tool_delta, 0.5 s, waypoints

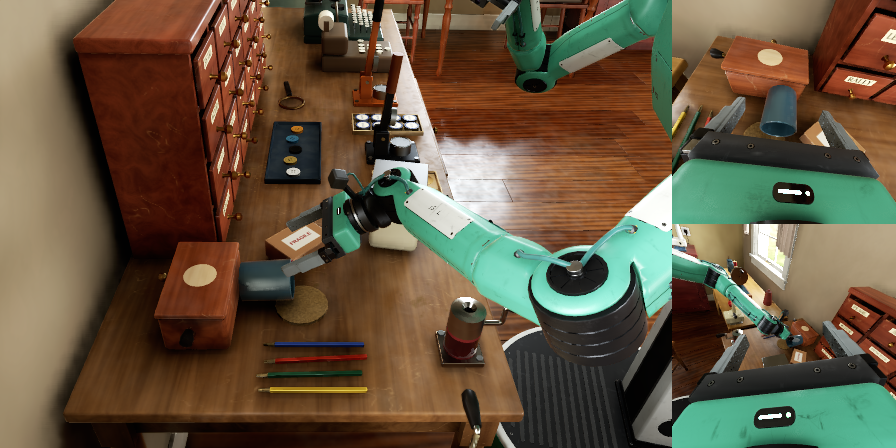R 241 268 996, -54 23 -81, -82 -37 44, 110. L -62 601 720, -85 52 0, 0 -1 100, 110. Camera 723, 1 61 79, 100 -2 0

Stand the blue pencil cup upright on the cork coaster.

R500500500 L484500537500500500484
